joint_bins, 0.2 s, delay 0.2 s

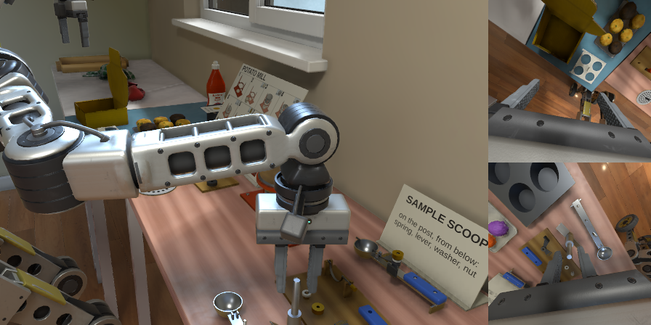R joints 116 100 -106 69 -98 98 -82, 262 -681 120, 0 0 -100, -78 63 0, 30. L joints -13 119 27 93 119 -99 24, 380 420 299, 0 0 -100, 16 -99 0, 110. Torso joints 295. Base. Camera -92 -1003 494, 58 71 -39, 78 -63 1

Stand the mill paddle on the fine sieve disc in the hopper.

125 128 124 128 131 122 128 70 128 128 128 128 128 128 128 255 128 128 128 128
